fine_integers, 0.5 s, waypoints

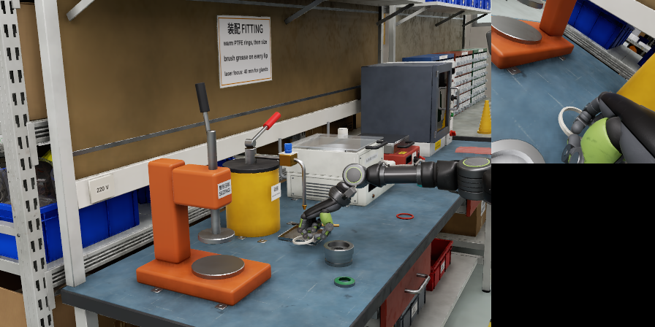R 657 -172 889, -7 24 -97, 96 29 0, 0, tips 19 40 96, 22 57 95, 6 50 65, -12 47 59, -25 45 54. Camera -90 1096 1426, 59 -78 -21, -80 -60 -4
65657,-17199,88886,-17417,-23603,-2231,0,1885,4020,9605,2228,5741,9499,644,4992,6518,-1187,4686,5878,-2544,4457,5403

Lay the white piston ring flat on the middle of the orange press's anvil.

71407,-6577,91569,-21688,-18423,-7976,0,1910,4165,9487,2259,5597,9370,642,5006,6492,-1192,4736,5898,-2532,4457,5417
